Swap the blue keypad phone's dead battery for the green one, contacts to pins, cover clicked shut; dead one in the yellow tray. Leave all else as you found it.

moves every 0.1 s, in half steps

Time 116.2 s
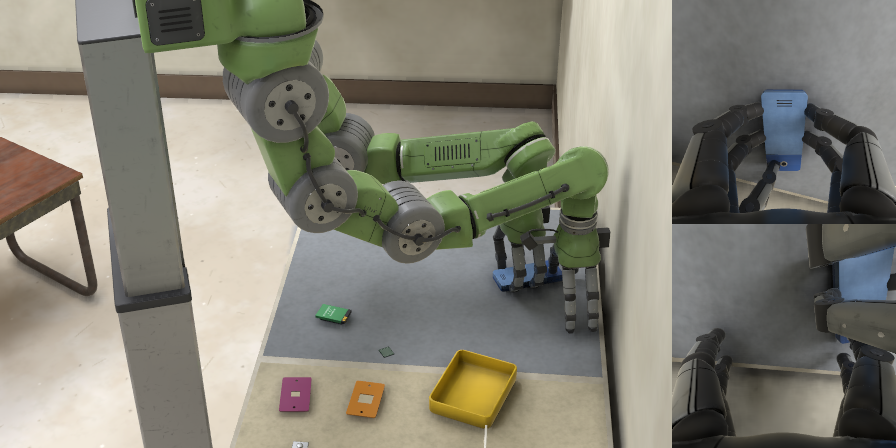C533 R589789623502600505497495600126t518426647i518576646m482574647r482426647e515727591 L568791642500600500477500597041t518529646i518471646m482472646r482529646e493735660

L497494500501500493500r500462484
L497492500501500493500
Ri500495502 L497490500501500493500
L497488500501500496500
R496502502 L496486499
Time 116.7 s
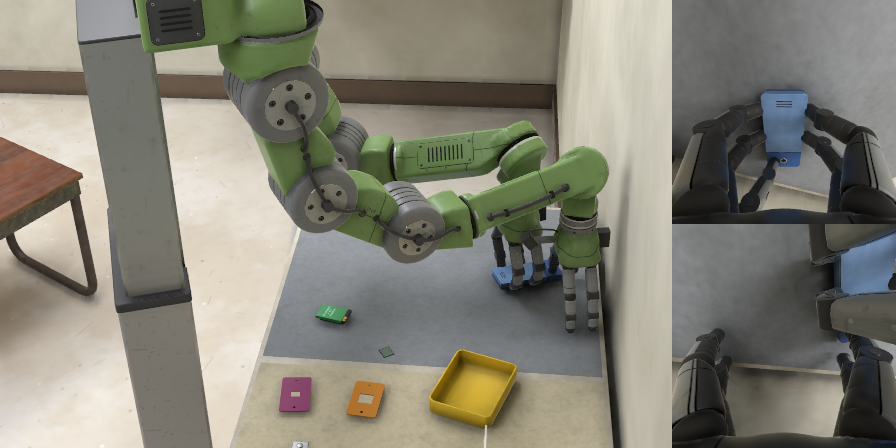C533 R589789624502600505497495600126t518426647i518576646m482574647r482426647e515727591 L568790642504600501477500597041t518528646i518471646m482472646r482529646e491736660

R496492505i500494503 L494482498499500502500
R496480505t500503500i500493502m500497500r500503500 L489478501499500504500
R498468506t500508500i500491500m500492500r500508500 L478478518
R495464509496500499500t500512500i500488500m500488500r500512500 L467484540
R485472517497496495500t500510500i500488500m500489500r500511500 L454486564500500500500
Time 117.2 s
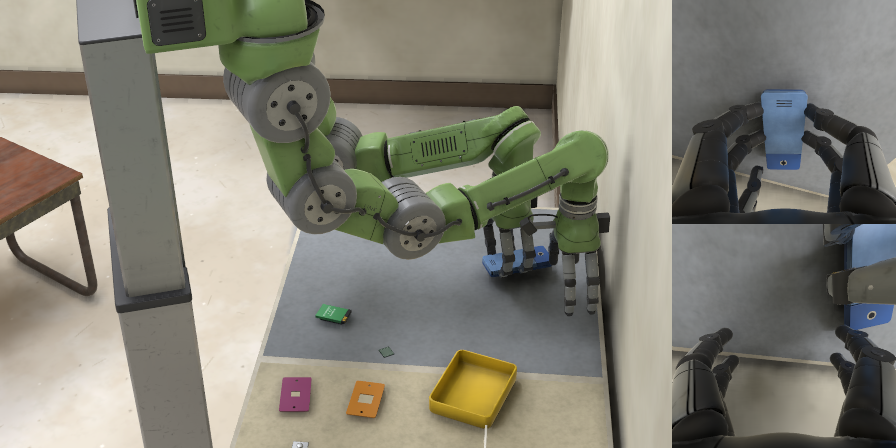C533 R588782625503600504496496600111t518437647i518564647m482563647r482437647e515725592 L563785648502600500477500597041t518528646i518471646m482472646r482529646e488737662

R476486527498492493500t500508500i500489500m500489500r500511500 L446484580
R471496533499490492500t500505500i500489500m500489500r500511500 L439482587500500503500
R472498534499490489500t500505500i500489500m500489500r500511500 L439482587
R471498533498490490500t500506500i500489500m500489500r500511500 L444484581
R472496532499490492500t500507499i500489495m500489495r500511495 L451486571
